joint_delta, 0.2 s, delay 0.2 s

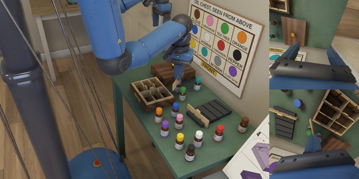R joints -23 3 95 -1 -94 -16, 439 -66 119, 6 2 -100, -63 78 -3, 3. L joints 2 13 99 0 -112 -2, 505 231 210, 0 0 -100, 0 100 0, 94. Torso joints 831. Base. Camera -34 -762 657, 30 75 -59, 92 -38 -1

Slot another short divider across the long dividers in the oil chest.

R365458547481500915497 B500500500
